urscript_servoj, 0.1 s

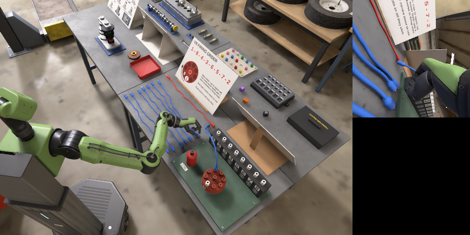R joints -6 70 91 -85 51, 374 -703 875, -36 -63 -69, 61 -72 34, 0, tips 15 36 122, 16 58 123, 6 44 73, -10 40 65. Torso joints 599. Base. Camera -417 -684 2113, 58 8 -81, 14 -99 0
servoj([-0.1071, 1.2210, 1.5943, -1.4750, 0.8941])
rq_move(255)
set_thumb([0.015, 0.036, 0.122])
set_index([0.016, 0.058, 0.123])
set_middle([0.006, 0.044, 0.073])
set_ring([-0.010, 0.040, 0.065])
set_torso([0.599])
set_base([0.000, 0.000, 0.0000])

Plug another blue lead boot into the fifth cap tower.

servoj([-0.2720, 1.3161, 1.5966, -1.3563, 1.1332])
rq_move(232)
set_thumb([0.015, 0.029, 0.124])
set_index([0.015, 0.065, 0.125])
set_middle([0.006, 0.044, 0.074])
set_ring([-0.010, 0.041, 0.066])
set_base([0.000, 0.000, 0.0001])
